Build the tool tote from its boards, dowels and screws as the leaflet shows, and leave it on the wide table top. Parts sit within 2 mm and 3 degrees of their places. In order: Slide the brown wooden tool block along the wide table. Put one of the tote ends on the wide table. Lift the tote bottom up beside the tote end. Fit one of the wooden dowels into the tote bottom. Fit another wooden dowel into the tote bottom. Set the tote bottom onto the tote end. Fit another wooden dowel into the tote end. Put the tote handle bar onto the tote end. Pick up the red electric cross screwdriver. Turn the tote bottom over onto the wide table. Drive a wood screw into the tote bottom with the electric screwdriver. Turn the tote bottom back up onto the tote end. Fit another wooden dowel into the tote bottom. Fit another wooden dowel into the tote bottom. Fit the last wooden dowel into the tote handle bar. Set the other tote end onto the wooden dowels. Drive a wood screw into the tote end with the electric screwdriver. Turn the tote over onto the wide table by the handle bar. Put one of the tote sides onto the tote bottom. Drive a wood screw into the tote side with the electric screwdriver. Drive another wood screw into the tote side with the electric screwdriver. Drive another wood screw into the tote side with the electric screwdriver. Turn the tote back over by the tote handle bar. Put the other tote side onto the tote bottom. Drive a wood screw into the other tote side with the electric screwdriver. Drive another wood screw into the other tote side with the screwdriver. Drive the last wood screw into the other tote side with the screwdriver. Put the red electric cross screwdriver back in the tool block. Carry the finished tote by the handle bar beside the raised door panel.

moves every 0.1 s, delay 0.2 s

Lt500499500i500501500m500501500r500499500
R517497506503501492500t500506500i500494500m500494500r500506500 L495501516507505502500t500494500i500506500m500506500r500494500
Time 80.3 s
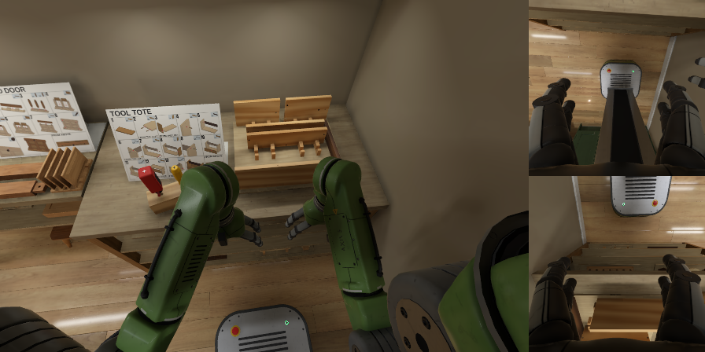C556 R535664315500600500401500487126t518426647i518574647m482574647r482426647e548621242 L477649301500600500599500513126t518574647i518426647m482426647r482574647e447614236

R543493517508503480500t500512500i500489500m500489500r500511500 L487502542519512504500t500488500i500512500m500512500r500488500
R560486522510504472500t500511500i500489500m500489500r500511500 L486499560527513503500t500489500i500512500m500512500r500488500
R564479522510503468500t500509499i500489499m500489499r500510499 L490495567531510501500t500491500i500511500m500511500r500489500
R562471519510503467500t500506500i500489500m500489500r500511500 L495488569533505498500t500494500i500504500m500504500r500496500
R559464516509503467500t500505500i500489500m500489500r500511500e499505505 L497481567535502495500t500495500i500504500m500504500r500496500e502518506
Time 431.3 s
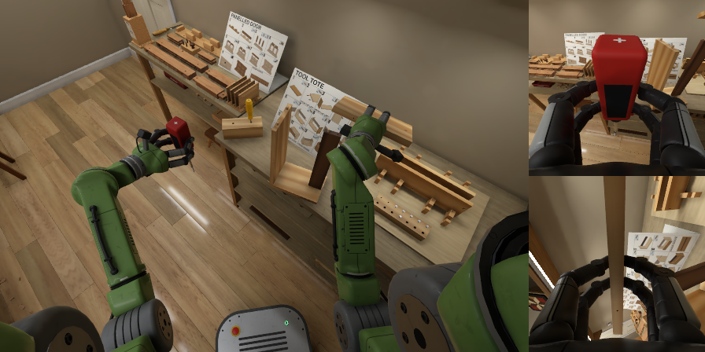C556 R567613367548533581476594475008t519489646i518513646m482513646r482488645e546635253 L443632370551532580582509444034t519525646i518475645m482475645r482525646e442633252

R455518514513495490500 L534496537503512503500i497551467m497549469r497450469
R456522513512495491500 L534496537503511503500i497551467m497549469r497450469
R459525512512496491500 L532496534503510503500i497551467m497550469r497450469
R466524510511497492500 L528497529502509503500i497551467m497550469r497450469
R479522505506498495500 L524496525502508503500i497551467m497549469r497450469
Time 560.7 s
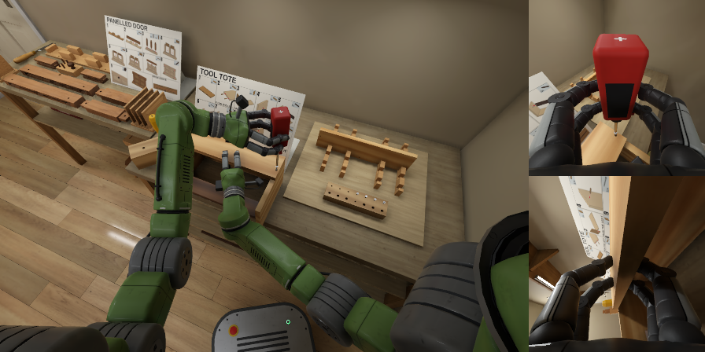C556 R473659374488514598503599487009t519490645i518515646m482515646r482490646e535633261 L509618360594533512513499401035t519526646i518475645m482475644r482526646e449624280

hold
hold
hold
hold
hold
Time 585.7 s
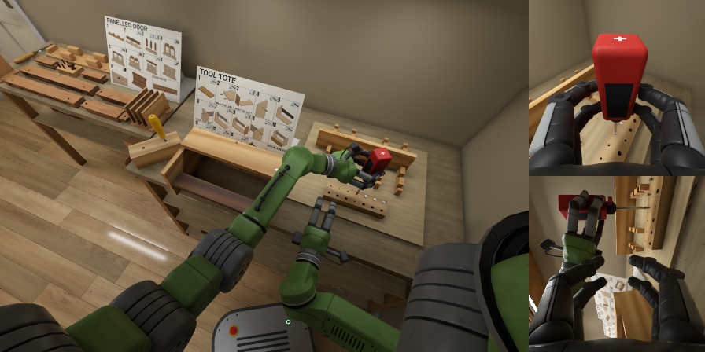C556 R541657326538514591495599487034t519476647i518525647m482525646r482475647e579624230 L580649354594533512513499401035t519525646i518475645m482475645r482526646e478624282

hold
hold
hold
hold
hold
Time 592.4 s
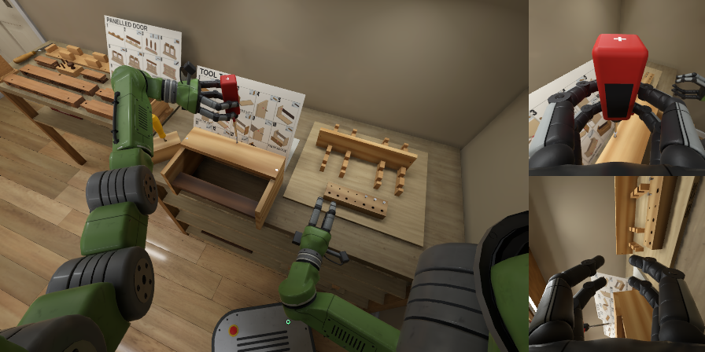C556 R542657326538514591495599487034t519476647i518525647m482525646r482475647e580624229 L476616389594533512513499401034t519525646i518475645m482475645r482526646e434600306

L500503499i499550469m499550468r499450470
Li499550469m499550468r499450470
Li499550469m499550468r499450470
Li499550469m499550468r499450470
Li499550469m499550468r499450470
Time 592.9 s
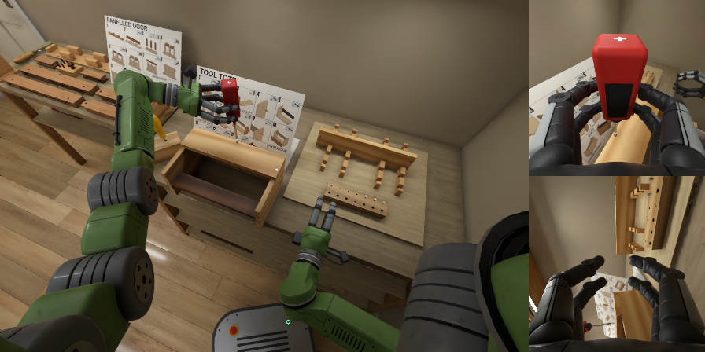C556 R542657326538514591495599487034t519476647i518525647m482525646r482475647e580624229 L476618389594533512513499401034t519525646i518475645m482475645r482526646e434601306

Li499550469m499550468r499450470
Li499550469m499550468r499450470
L499501498i499550469m499550468r499450470
L499503499i499550469m499550468r499450470
L499506499i499550469m499550468r499450470
L499508499i499550469m499550468r499450470
L499509499i499550469m499549468r499450470
L500509499i499550469m499549468r499450470
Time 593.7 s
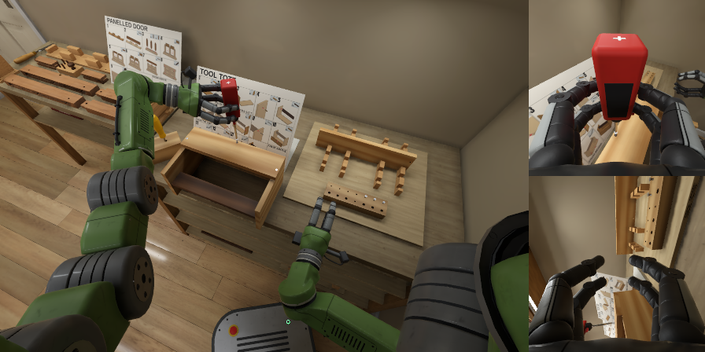C556 R542657326538514592495599487034t519476647i518525647m482525646r482475647e580624230 L476619390594532512513500401034t519525646i518475645m482475645r482526646e433601307

Li499550469m499549468r499450470
L500509498i499550469m499549468r499450470
L500510498i499550470m499549469r499450470
Li499550470m499549469r499450470
Li499550469m499549469r499450470
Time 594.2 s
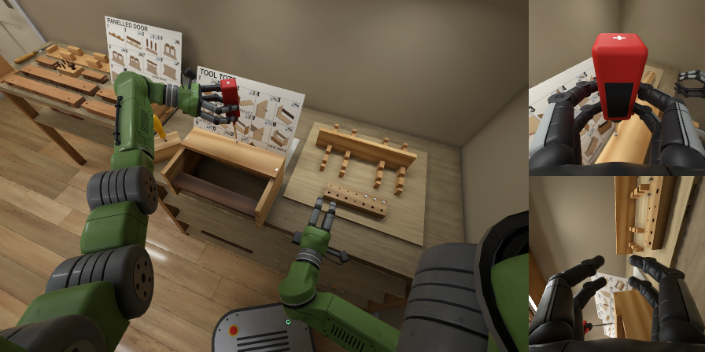C556 R542657326538514591495599487034t519476647i518525647m482525646r482475647e580624230 L476619390594532513514500401034t519525646i518475645m482475644r482526646e433601307

Li499550469m499549469r499450470
Li499550469m499549468r499450470
Li499550469m499549468r499450470
Li499550470m499549469r499450470
Li499550469m499549469r499450470
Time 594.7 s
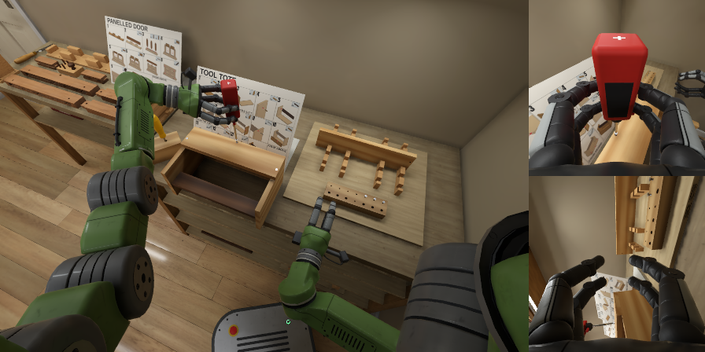C556 R542657326538514591495599487034t519476647i518525647m482525646r482475647e580624230 L476619390594532513514499401034t519525646i518475645m482475644r482526646e433601307

Li499550469m499549469r499450470
Li499550469m499549468r499450470
Li499550469m499549468r499450470
Li499550469m499549468r499450470
Li499550469m499549468r499450470
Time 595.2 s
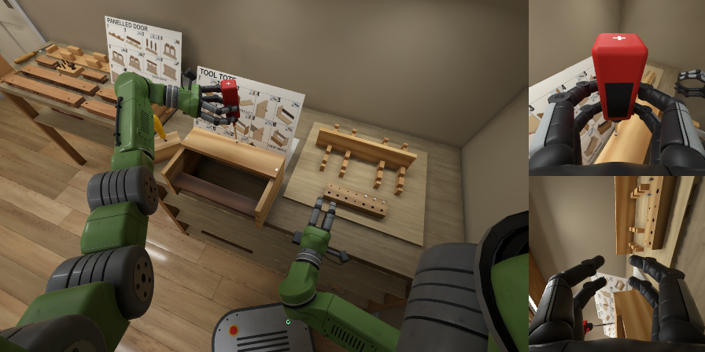C556 R542657326538514591495599487034t519476647i518525647m482525646r482475647e580624230 L476620390594532513514499401034t519525646i518475645m482475644r482526646e433601307

L500508498i499550469m499549468r499450470
Li499550469m499549468r499450470
Li499550469m499549469r499450470
Li499550469m499549469r499450470
Li499550469m499549468r499450470
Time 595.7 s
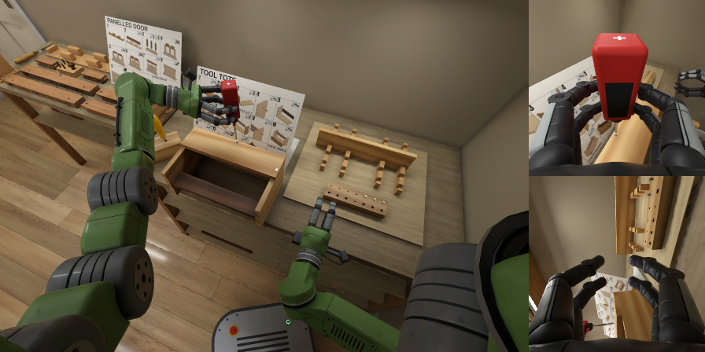C556 R542657326538514591495599487034t519476647i518525647m482525646r482475647e580624230 L476620390594532513514499401034t519525646i518475645m482475644r482526646e433601307

L501508498i499550469m499549468r499450470
Li499550469m499549468r499450470
L500508498i499550469m499549469r499450470
Li499550469m499549469r499450470
Li499550469m499549469r499450470
